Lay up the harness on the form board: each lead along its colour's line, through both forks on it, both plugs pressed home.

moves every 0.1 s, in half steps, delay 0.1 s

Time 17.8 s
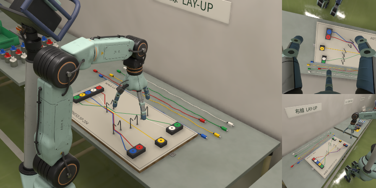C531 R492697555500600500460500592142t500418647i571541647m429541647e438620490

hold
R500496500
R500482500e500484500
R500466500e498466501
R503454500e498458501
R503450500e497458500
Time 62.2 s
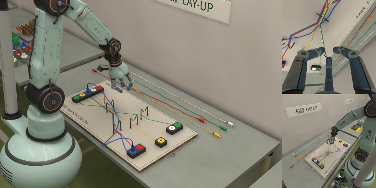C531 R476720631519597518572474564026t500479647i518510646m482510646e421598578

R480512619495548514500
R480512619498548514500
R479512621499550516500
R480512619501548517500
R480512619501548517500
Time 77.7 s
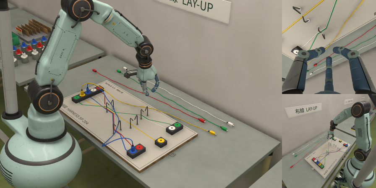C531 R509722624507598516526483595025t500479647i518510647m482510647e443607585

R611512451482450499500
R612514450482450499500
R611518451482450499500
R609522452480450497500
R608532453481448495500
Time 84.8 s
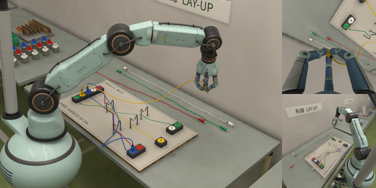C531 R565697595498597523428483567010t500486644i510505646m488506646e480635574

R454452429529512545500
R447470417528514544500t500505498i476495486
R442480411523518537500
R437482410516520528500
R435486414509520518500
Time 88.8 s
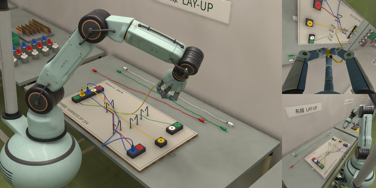C531 R522688566469580551458440569011t500484645i511505646m489506646e461615556

R500538490
R506556491i479497488
R510564490
R510566490
R505568494i480497489m520496489
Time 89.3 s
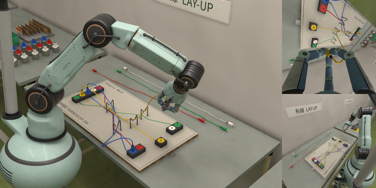C531 R523701563469580551459440568011t500484645i511505646m488506646e465618554

R502574499500502500500
R493580508500504500500
R485584519500506500500t500501500i478496488m521495488
R480584523499508498500t500503499i477495486m523494486
R481578522499508498500t500504499i475495485m525493485
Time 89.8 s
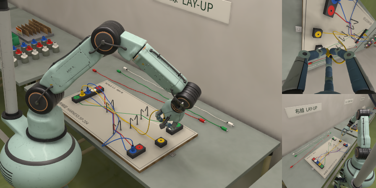C531 R521723566470580553461439569011t500484645i510505646m488506646e471624553

R488570514t500505498
R495562506t500504498i476496485m524494486
R497544502t500501500i478497488m521496488
R498528501t500499501i482498491m518497491
R500514500
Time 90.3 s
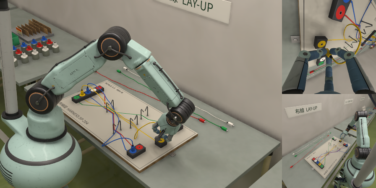C531 R519739568472580553463440570011t500485645i510505646m488506646e476629553

Ri480497489m520496489
R500502500i479496488m521495488
hold
R500500500
hold
Rm520495489
hold
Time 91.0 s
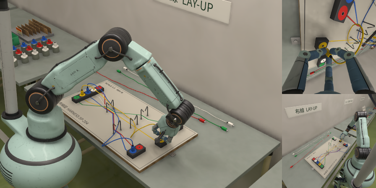C531 R519740568472580553463440571011t500484645i511505646m488506646e477630553

hold
R500506500501502502500
R500512500502502503500
R501514502
R502514506
R501512504
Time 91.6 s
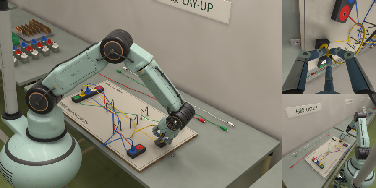C531 R519743569472579554464439570011t500484645i511505646m488506646e478632552

R500510500
Rt500500499i480497489
Rt500502499
Rt500503498i478496487m522494487
Rt500505498i476495485m524493485
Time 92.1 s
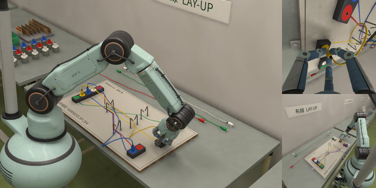C531 R519744569472579554464439570011t500484645i510504646m488506646e479633552

Ri475495485m525493485
Ri476497487m524494486
Rt500501500i476499487
Rt500495502i482501492m518497491
R501506502
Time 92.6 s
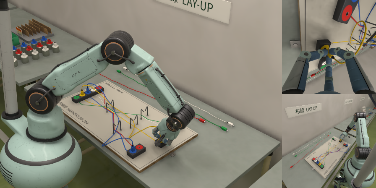C531 R519744569472579554464439570007t500488643i510503645m488506646e479633552

R501514502m519496490
R500518500t500507496i485495492m515492491
R500518500t500509495i483493490m517490489
R500512500t500510495i482492489m519489488
Rt500505497i480494488m521490487
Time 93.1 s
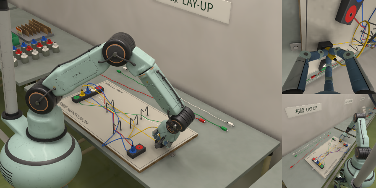C531 R519747569472579555464438570006t500490642i510501645m488505646e480635552

Rt500503498
Rt500503499
hold
Ri479495488
Rt500502499i484495491m517492490
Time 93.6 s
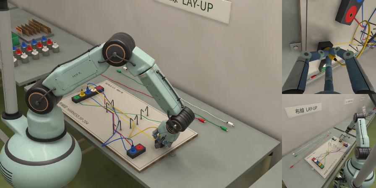C531 R519747569472579555464439570006t500491642i510501645m489505645e480635552

R501502502t500501499i493498497m507497497
R501500502t500499500i501500500m499500500
R500500500t500497500i502502500m497502500
Rt500497500i502502500
R500498500496500498500
R500496503492500496500
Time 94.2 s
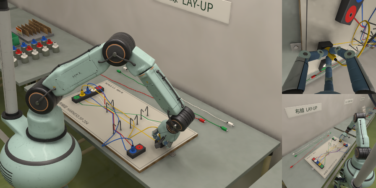C531 R519747569472579554464439570011t500488642i513502645m486507646e480635552

R498492504485500494500t500502500
R500488503477500490500
R498484504468500484500
R498480507460500480500
R496480508457500480500
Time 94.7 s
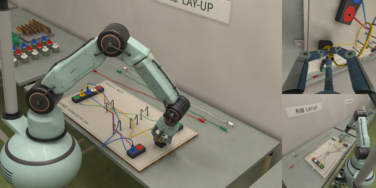C531 R519745569478588543460452578012t500489642i514503645m485507646e474626558

R496480508457500480500
R498484507464500482500
R499486506471498485500
R500490503480498490500
R501494502488500494500
